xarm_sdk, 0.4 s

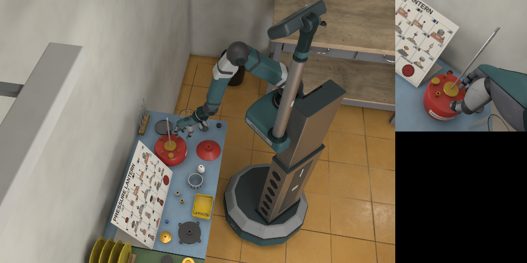R 309 442 160, -7 21 -98, 71 70 10, 22, tips 15 21 124, 15 73 126, 6 43 74. Base. Camera -636 1038 1763, 47 -34 -81, -59 -80 0
arm.set_servo_cartesian([309.0, 441.7, 160.1, 174.1, -11.4, 135.9])
arm.set_gripper_position(199)
arm.move_thumb(14.8, 20.7, 124.3)
arm.move_index(15.1, 72.9, 125.8)
arm.move_middle(6.1, 43.5, 73.5)
base.move(0.0, 0.0, 0.0)

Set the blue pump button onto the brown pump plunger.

arm.set_servo_cartesian([236.1, 496.2, 145.3, 173.6, -5.7, 152.4])
arm.set_gripper_position(201)
arm.move_thumb(14.9, 20.9, 124.3)
arm.move_index(15.0, 73.4, 125.3)
arm.move_middle(5.7, 43.8, 73.3)
